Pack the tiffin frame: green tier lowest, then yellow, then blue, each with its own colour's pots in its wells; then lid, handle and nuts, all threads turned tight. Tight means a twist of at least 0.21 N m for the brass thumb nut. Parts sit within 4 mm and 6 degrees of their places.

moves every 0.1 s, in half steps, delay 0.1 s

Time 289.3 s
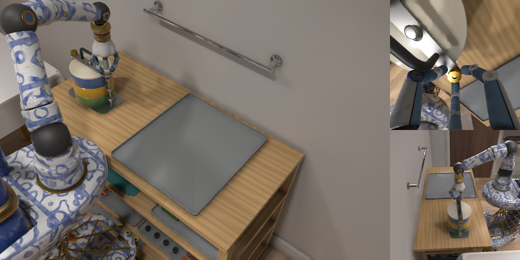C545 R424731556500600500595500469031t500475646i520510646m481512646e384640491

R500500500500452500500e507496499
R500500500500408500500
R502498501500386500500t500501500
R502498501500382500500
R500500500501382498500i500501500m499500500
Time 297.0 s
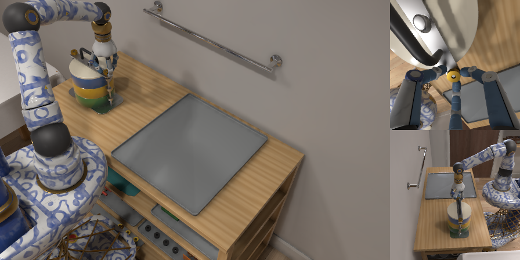C545 R425730556499600499599501489028t500474646i516511645m484513646e386639491

R500462500t500501500i505501501m495501500
R500434500t500499501m495500501
R501412498i504501502
R500404496m498500501
R498410483e504480466
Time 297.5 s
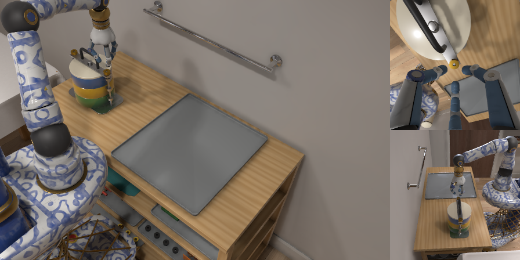C545 R425712555499600500599501489035t500474647i522513647m479513646e389635485

R492428455i501500500m499500500
R487448430498500499500
R484464415
R484478419
R489488440
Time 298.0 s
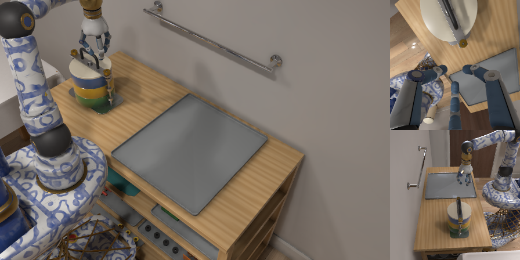C545 R421699538500600500599500490036t500474647i522513647m478513646e395625462

R494494465
R497498485
hold
hold
R500500500500500500500
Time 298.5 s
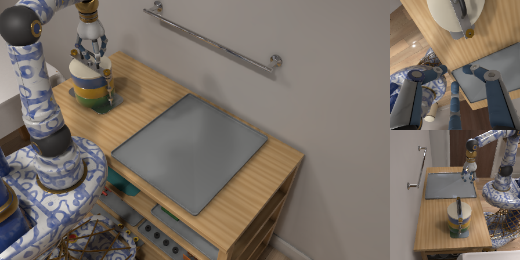C545 R421698534500600499599500490036t500474647i522513647m478513646e400623456

hold
hold
hold
hold
hold
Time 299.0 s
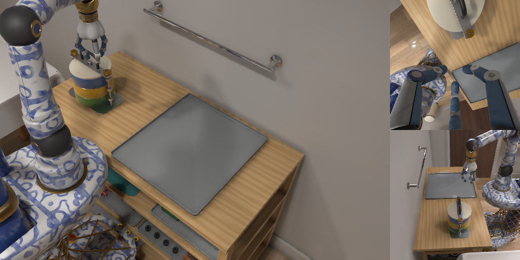C545 R421698534500600499599500490036t500474647i522513647m478513646e400623456

hold
hold
hold
hold
hold
